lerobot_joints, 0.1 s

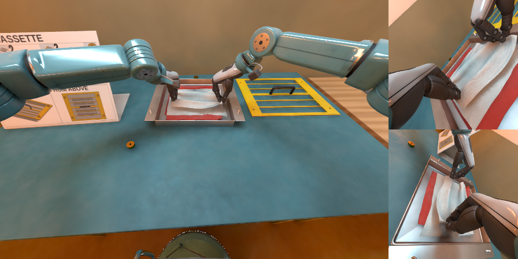R joints 113 30 -100 74 111 -57 -21, 628 -108 60, -3 -7 -100, 47 88 -8, 0, tips 14 39 125, 20 51 126, 4 50 125. L joints 112 30 -97 95 61 -61 60, 639 81 60, 9 -2 -100, -96 26 -9, 0, tips 13 -40 126, 20 -46 124, 4 -49 126. Torso joints 191. Base. Head 0 50. Camera 197 0 379, 64 0 -77, 0 -100 0
{"right_j1.pos": 113.4, "right_j2.pos": 29.6, "right_j3.pos": -99.6, "right_j4.pos": 74.2, "right_j5.pos": 110.5, "right_j6.pos": -57.0, "right_j7.pos": -21.4, "right_grip.pos": 0, "right_thumb_x.pos": 14.0, "right_thumb_y.pos": 38.6, "right_thumb_z.pos": 125.1, "right_index_x.pos": 20.4, "right_index_y.pos": 50.9, "right_index_z.pos": 125.8, "right_middle_x.pos": 4.2, "right_middle_y.pos": 50.0, "right_middle_z.pos": 125.3, "left_j1.pos": 111.6, "left_j2.pos": 29.8, "left_j3.pos": -97.4, "left_j4.pos": 94.6, "left_j5.pos": 61.0, "left_j6.pos": -60.5, "left_j7.pos": 59.7, "left_grip.pos": 0, "left_thumb_x.pos": 13.5, "left_thumb_y.pos": -40.4, "left_thumb_z.pos": 125.9, "left_index_x.pos": 20.2, "left_index_y.pos": -46.4, "left_index_z.pos": 124.2, "left_middle_x.pos": 4.3, "left_middle_y.pos": -48.9, "left_middle_z.pos": 126.3, "t1.pos": 190.8, "forward.pos": 0.0, "left.pos": 0.0, "turn_left.pos": 0.0, "pan.pos": 0.0, "tilt.pos": 49.9}

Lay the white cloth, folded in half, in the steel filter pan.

{"right_j1.pos": 114.4, "right_j2.pos": 29.2, "right_j3.pos": -101.0, "right_j4.pos": 76.4, "right_j5.pos": 109.4, "right_j6.pos": -60.1, "right_j7.pos": -19.8, "right_grip.pos": 0, "right_thumb_x.pos": 17.0, "right_thumb_y.pos": 59.8, "right_thumb_z.pos": 117.0, "right_index_x.pos": 19.7, "right_index_y.pos": 36.8, "right_index_z.pos": 119.9, "right_middle_x.pos": 4.6, "right_middle_y.pos": 43.9, "right_middle_z.pos": 122.0, "left_j1.pos": 111.4, "left_j2.pos": 29.9, "left_j3.pos": -97.3, "left_j4.pos": 96.7, "left_j5.pos": 61.9, "left_j6.pos": -62.5, "left_j7.pos": 60.8, "left_grip.pos": 0, "left_thumb_x.pos": 17.2, "left_thumb_y.pos": -65.6, "left_thumb_z.pos": 116.4, "left_index_x.pos": 19.4, "left_index_y.pos": -34.9, "left_index_z.pos": 118.2, "left_middle_x.pos": 4.9, "left_middle_y.pos": -40.4, "left_middle_z.pos": 121.6, "t1.pos": 190.8, "forward.pos": 0.0, "left.pos": 0.0, "turn_left.pos": 0.0, "pan.pos": -0.1, "tilt.pos": 49.9}
